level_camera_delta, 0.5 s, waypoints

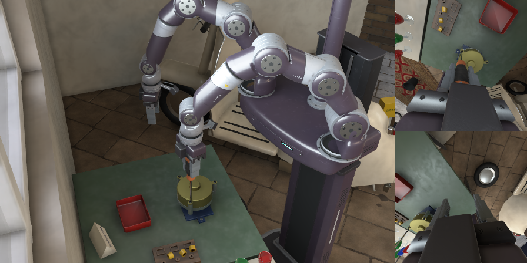R -161 1043 1369, 0 100 0, 12 0 99, 60. L -17 994 1028, 0 100 0, -54 0 84, 30. Base. Camera 1246, 0 63 77, 100 0 0

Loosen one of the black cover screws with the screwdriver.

R500500500 L498500500500635501491 B500500500
